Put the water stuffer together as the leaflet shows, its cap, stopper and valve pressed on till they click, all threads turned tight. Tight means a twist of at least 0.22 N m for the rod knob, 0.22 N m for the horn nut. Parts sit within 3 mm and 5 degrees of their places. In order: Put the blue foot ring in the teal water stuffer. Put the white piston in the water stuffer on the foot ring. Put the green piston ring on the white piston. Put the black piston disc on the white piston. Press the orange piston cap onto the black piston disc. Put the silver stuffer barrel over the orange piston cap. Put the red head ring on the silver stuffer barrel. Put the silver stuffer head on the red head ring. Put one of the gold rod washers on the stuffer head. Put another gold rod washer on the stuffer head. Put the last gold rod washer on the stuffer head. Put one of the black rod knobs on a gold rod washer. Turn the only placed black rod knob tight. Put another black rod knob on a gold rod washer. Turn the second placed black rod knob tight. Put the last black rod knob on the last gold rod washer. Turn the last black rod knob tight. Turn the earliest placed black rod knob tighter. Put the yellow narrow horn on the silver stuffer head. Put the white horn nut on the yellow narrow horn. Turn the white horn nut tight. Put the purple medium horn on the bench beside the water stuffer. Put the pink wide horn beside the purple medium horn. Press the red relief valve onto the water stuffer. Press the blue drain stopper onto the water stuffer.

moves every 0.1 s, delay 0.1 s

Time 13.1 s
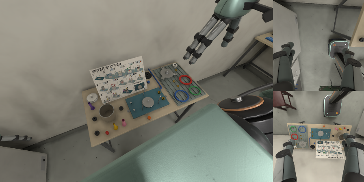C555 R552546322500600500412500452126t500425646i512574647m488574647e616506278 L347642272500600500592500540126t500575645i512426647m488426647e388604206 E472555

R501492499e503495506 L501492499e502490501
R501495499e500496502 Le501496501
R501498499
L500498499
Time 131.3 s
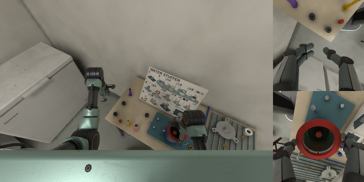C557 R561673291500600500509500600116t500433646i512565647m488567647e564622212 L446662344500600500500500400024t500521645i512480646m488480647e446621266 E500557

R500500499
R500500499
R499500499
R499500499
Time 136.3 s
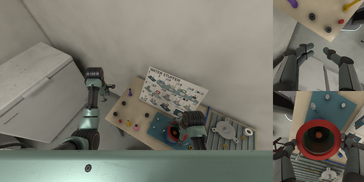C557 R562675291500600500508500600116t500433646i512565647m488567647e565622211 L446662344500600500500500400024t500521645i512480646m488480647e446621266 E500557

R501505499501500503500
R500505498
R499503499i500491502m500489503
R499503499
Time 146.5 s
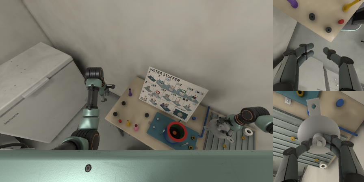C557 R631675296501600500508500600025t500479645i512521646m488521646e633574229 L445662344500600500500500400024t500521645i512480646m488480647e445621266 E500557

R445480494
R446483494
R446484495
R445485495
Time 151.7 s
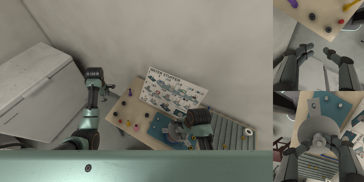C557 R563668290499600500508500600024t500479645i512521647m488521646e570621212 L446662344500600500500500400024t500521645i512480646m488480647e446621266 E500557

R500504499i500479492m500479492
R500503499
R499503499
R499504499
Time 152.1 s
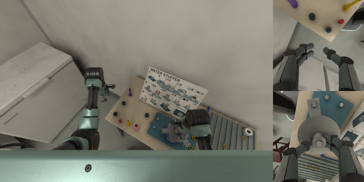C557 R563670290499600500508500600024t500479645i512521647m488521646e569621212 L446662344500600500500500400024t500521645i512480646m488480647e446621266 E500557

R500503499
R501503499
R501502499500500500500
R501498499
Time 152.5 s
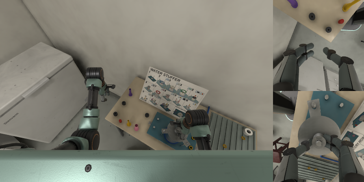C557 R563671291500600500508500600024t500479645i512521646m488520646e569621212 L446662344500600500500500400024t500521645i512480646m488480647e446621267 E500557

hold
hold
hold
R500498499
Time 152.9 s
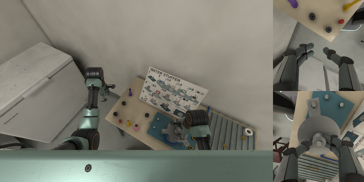C557 R563671290500600500508500600024t500479645i512521646m488520646e569621211 L446662344500600500500500400024t500521645i512480646m488480647e446621266 E500557

hold
hold
R500496498
R500496498500500499500
R500498498
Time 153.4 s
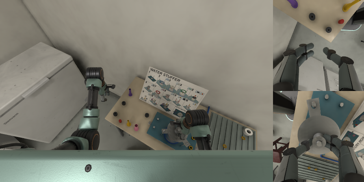C557 R563670290499600500508500600024t500479645i512521646m488521646e569621211 L446662344500600500500500400024t500521645i512480646m488480647e446621266 E500557

R500501498
R500502497
R500501497
R501500498
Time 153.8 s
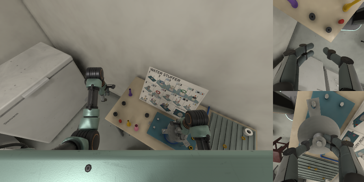C557 R563671290500600500509500600024t500479645i512521646m488521646e568621211 L446662344500600500500500400024t500521645i512480646m488480647e446621266 E500557

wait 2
R500501498t500515494i500487496m500488496
R501500498t500503499i500498499m500498499
Rt500499500i500501500m500501500
R500497498t500498500i500502500m500502500
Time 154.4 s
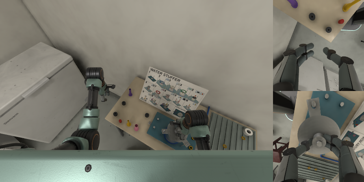C557 R563671290500600500508500600027t500478645i512522647m488522646e569621211 L446662344500600500500500400024t500521645i512480646m488480647e446621266 E500557

R500485498t500497500i500503500m500503500
R500473498t500494500i500505500m500505500
R500472498t500493500i500506499m500506500
R500477499i500504500
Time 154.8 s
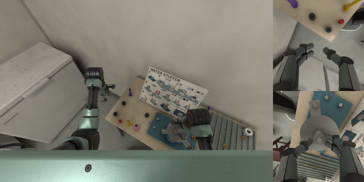C557 R563665290500600500508500600034t500475645i512526647m488525647e570621212 L446662344500600500500500400024t500521645i512480646m488480647e446621266 E500557

R500484500
R500492499m500501500
hold
hold
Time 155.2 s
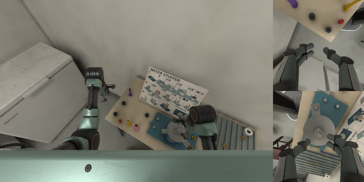C557 R563658290500600500508500600043t500470645i512530647m488530647e572622214 L446662344500600500500500400024t500521645i512480646m488480647e446621266 E500557

R499499499
hold
hold
Rt500499501
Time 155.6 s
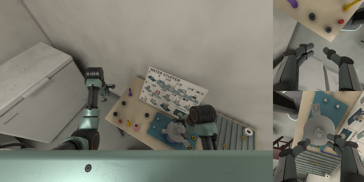C557 R563658290500600500508500600043t500469645i512530647m488530647e571622214 L446662344500600500500500400024t500521645i512480646m488480647e446621266 E500557

Rt500493503i500506502m500506502
Rt500479504i500520503m500521503
Rt500468502i500534501m500534501
Rt500466498i500536498m500533499
Rm500525497
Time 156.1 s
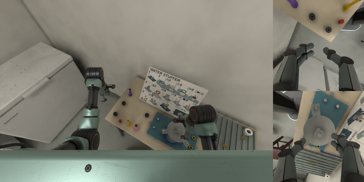C557 R563658290500600500508500600083t500449649i512549650m488549650e571622214 L446662344500600500500500400024t500521645i512480646m488480647e446621266 E500557

Rt500487496i500512497m500513497
hold
Rt500497499
hold
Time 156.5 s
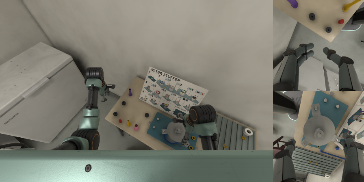C557 R563658290500600500508500600126t500426645i512573647m488574647e571622214 L446662344500600500500500400024t500521645i512480646m488480647e446621266 E500557

R506502501500499500500t500510500i500493500m500493500
R520506504500496500500t500513500i500488500m500488500
R533511507500493500500t500511500i500489500m500488500
R542514509500491501500t500508500i500489500m500489500
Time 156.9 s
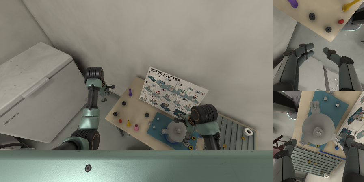C557 R569660291501600500504500600111t500436646i512564647m488564647e589618216 L446662344500600500500500400024t500521645i512480646m488480647e446621266 E500557

R546515510500491501500t500506500i500489500m500489500
R547516511500490500500t500506500i500489500m500489500
R546516510501489500500t500506500i500489500m500489500
R546515510501489500500t500506499i500489496m500489496
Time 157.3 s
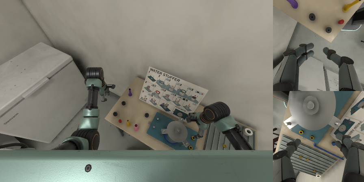C557 R585667296500600499492501600093t500443646i512553647m488553647e608606220 L446662344500600500500500400024t500521645i512480646m488480647e445621266 E500557

R546515511500490499500t500507499i500489492m500489492
R547516512500490499500t500508500i500487486m500487486
R547516511501489500500t500509497i500488488m500488488
R547515511501489500500t500509493i500489492m500489492
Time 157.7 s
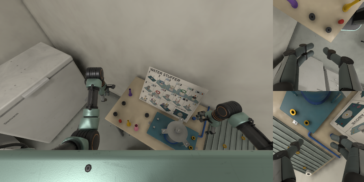C557 R607674301500600499476501597068t500451645i512537639m488537639e620596225 L446662344500600500500500400024t500521645i512480646m488480647e445621266 E500557

R547516511500490499500t500509490i500490497m500490497
R546516510500490499500t500512487i500494499m500494499
R545516510501490500500t500510491i500494500m500494500
R546517511501490499500t500508495i500496500m500496500
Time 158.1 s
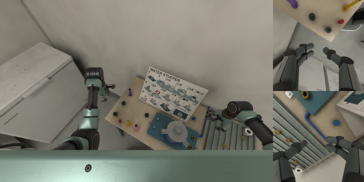C557 R630682307500600499460500591040t500467633i512524631m488524631e620597234 L446662344500600500500500400024t500521645i512480646m488480647e445621266 E500557

R539519509500491499500t500506499
R524520505500494499500t500505500
R509518501500497499500t500506500
R501511499t500506499i500497499m500497499
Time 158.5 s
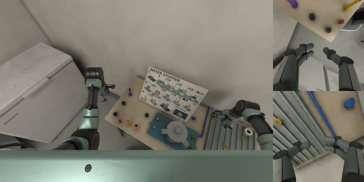C557 R644690310499600500450500587030t500474630i512521631m488521631e616601242 L446662344500600500500500400024t500521645i512480646m488480647e445621266 E500557

R499505499t500501500i500499500m500499500
Rt500502499i500497499m500497499
Rt500501500i500501500m500501500
Rt500501500
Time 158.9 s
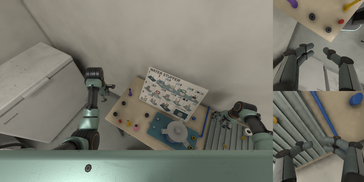C557 R644694310500600500449500586024t500478629i512519631m488519631e614603244 L446662344500600500500500400024t500521645i512480646m488480647e445621266 E500557

hold
B499498500
B495491500
B488479501
B481467501
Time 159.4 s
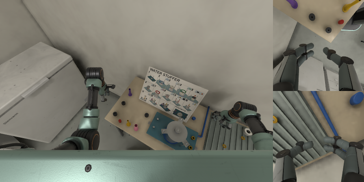C557 R645694310500600499450501586024t500479629i512520631m488520631e615603243 L446662344500600500500500400024t500521645i512480646m488480647e446621265 E500557

B475457501
B472451501
B470448502
B471449501
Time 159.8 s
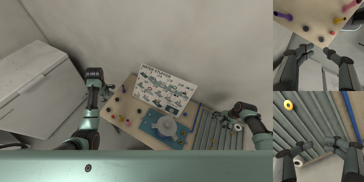C557 R644694310500600500450500586024t500479629i512520631m488520631e617603242 L446662344500600500500500400024t500521645i512480646m488480647e448621264 E500557

B473452501
B477459501
B482469501
B488480501
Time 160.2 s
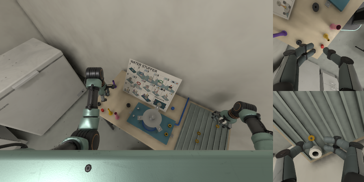C557 R644694311500600500450500586024t500479629i512520631m488520631e613603245 L445662344500600500500500400024t500521645i512480646m488480647e444621267 E500557

hold
hold
hold
R498498500
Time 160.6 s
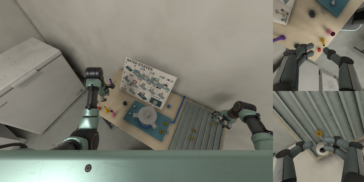C557 R644694311500600500450500586024t500479629i512520631m488520631e613603244 L445662344500600500500500400024t500521645i512480646m488480647e444621267 E500557

hold
hold
hold
hold
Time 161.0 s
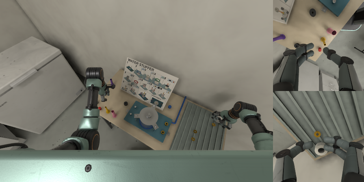C557 R644694310500600500450500586024t500479629i512520631m488520631e614603244 L446662344500600500500500400024t500521645i512480646m488480647e445621266 E500557

hold
hold
R497502499
R496506498501501500500
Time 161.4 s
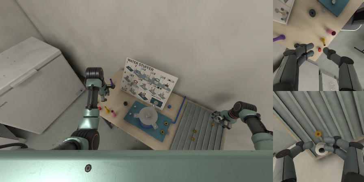C557 R644694310500600500450500586024t500479629i512520631m488520631e614603244 L446662344500600500500500400024t500521645i512480646m488480647e445621266 E500557

R497507498
R499506498 L500499498
R499505499
R498503500
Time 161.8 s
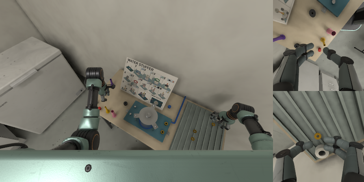C557 R643697310500600500450500587024t500479629i512520631m488520631e612605244 L446662344500600500500500400024t500521645i512480646m488480647e445621266 E500557

hold
R499500499
hold
hold
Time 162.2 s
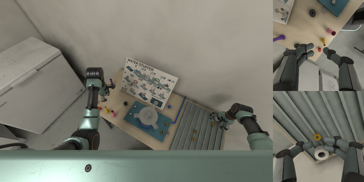C557 R643698310500600500450500587024t500479629i512520631m488520631e612605245 L446662344500600500500500400024t500521645i512480646m488480647e445621266 E500557

R499499499
hold
R499499499
hold
R500500499
R500508497499500500500
R500516496
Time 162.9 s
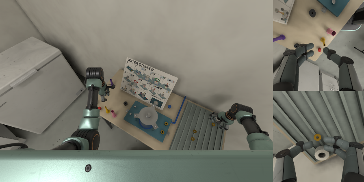C557 R643699310500600500450500587024t500479629i512520631m488520631e612605245 L446662344500600500500500400024t500521645i512480646m488480647e445621266 E500557

R500517498
R500514499
R499508499
R499504499
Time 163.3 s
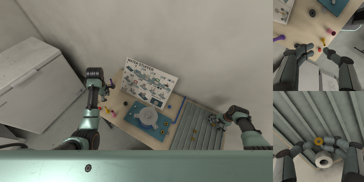C557 R644706309500600499450500587024t500479629i512520631m488520631e608608251 L446662344500600500500500400024t500521645i512480646m488480647e445621266 E500557

hold
hold
hold
Rt500505500i500495500m500495500
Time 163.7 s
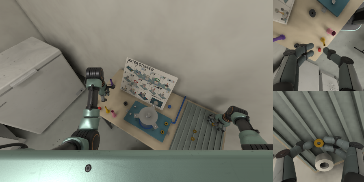C557 R644707309500600499450501587024t500479629i512520630m488520631e607608252 L446662344500600500500500400024t500521645i512480646m488480647e445621266 E500557

hold
Ri500495500m500495500
Rt500498500i500499500m500499500
Rt500500499i500499499m500498499
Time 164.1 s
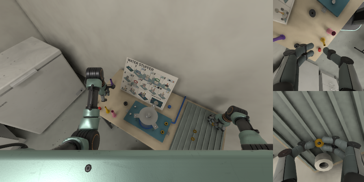C557 R644707309500600499450500587017t500483630i512516631m488517631e607608252 L446662344500600500500500400024t500521645i512480646m488480647e446621266 E500557

Rt500502498i500498498m500497498
Rt500505497i500497498m500496497
Rt500504498
Rt500503499i500497499m500495498
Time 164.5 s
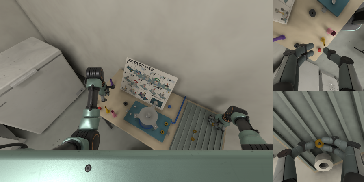C557 R644707309500600499450501587015t500484628i512515629m488517631e607608252 L446662344500600500500500400024t500521645i512480646m488480647e446621266 E500557

hold
R498491500
R495477502t500503499m500494497
R487467508i500498500m500496498
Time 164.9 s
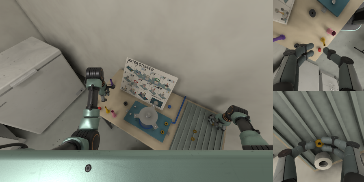C557 R643705310500600499450501587013t500484628i512514629m488515630e608608251 L446662344500600500500500400024t500521645i512480646m488480647e446621266 E500557

R475465516m500498500
R467468522
R464468526
R465469526i500497499
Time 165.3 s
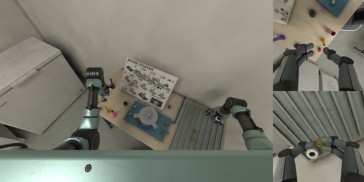C557 R632691318500600500450501587013t500484629i512514630m488514630e610607246 L446662344500600500500500400024t500521645i512480646m488480647e445621266 E500557

R465469526i500498499
R465470524t500502499
R466469524
R465469524
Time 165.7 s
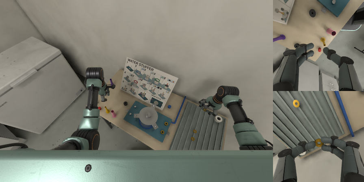C557 R617678329500600499450501587013t500484629i512514630m488514630e606609250 L446662344500600500500500400024t500521645i512480646m488480647e445621266 E500557

R465469525
R465469525
R466470524
R470473521
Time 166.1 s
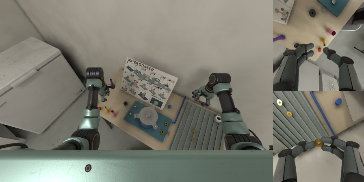C557 R601663341500600499450501587012t500484629i512514630m488514630e595613262 L446662344500600500500500400024t500521645i512480646m488480647e446621266 E500557

R477480515
R484486510
R492492505
R496496501
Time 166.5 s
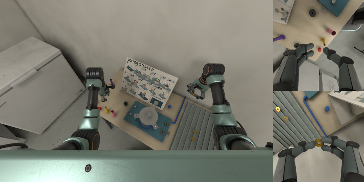C557 R594657346500600499450501587012t500484629i512514630m488514630e590613268 L446662343500600500500500400024t500521645i512480646m488480647e446621265 E500557

hold
R500499499
hold
hold
B498503502
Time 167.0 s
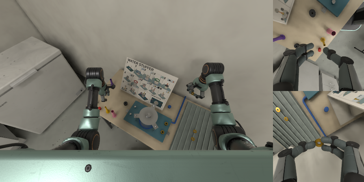C557 R593657347500600499450501587012t500484629i512514630m488514630e589613269 L446662343500600500500500400024t500521645i512480646m488480647e446621266 E500557

B494512507
B487526515
B481538523
Rt500503498m500499500 B476547528
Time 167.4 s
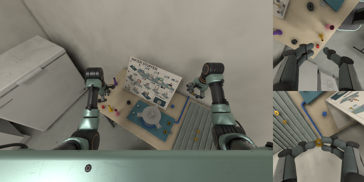C557 R592658346499600499450500587012t500484629i512514630m488514630e588613267 L444662343499600500500500400024t500521645i512480646m488480647e444621265 E500557

B473551530
B473552531
B474549530
B478542526
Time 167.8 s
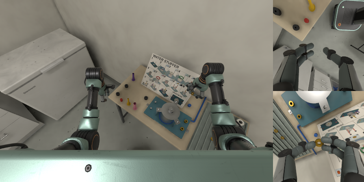C557 R594656347501600499450501587013t500484629i512514630m488515631e594613269 L447662343501600500500500400024t500521645i512480646m488480647e451621268 E500557

B483531520
B491518512
hold
hold
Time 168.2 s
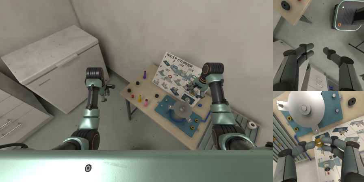C557 R595656348501600500450501587013t500484629i512514630m488515631e592613270 L447662344501600500500500400024t500521645i512480646m488480647e449621267 E500557

hold
hold
hold
hold
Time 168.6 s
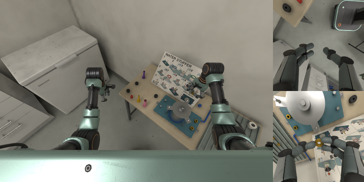C557 R593658346500600499450501587013t500484629i512514630m488515631e587613268 L445662343500600500500500400024t500521645i512480646m488480647e444621265 E500557

hold
hold
hold
hold
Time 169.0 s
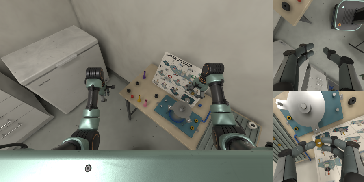C557 R594657347500600499450501587013t500484629i512514630m488515631e589613269 L446662344500600500500500400024t500521645i512480646m488480647e446621266 E500557

R502506498
R502512497
R503514496
R503513498501500500500
